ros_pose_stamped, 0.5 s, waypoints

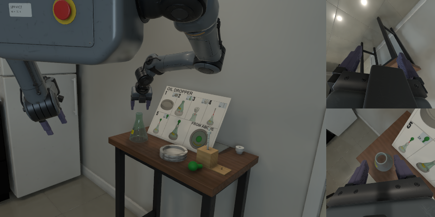R 624 44 1049, 53 26 -81, 44 -90 0, 66. L 452 405 949, 24 -27 -93, 97 -2 25, 94. Base. Camera -491 -341 1343, 94 22 -25, 24 -97 5
right_pose: {position: {x: 0.6240, y: 0.0437, z: 1.0494}, orientation: {x: -0.926, y: -0.217, z: -0.302, w: 0.070}}
right_gripper: {position: 0.0662}
left_pose: {position: {x: 0.4524, y: 0.4045, z: 0.9493}, orientation: {x: 0.714, y: 0.676, z: -0.007, w: 0.184}}
left_gripper: {position: 0.0940}
base: {forward: 0.0000, left: 0.0000, turn_left: 0.000}

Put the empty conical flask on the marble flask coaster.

right_pose: {position: {x: 0.6485, y: 0.0549, z: 0.9919}, orientation: {x: -0.925, y: -0.215, z: -0.305, w: 0.074}}
left_pose: {position: {x: 0.4525, y: 0.4046, z: 0.9494}, orientation: {x: 0.714, y: 0.676, z: -0.007, w: 0.184}}
base: {forward: 0.0000, left: 0.0001, turn_left: 0.000}
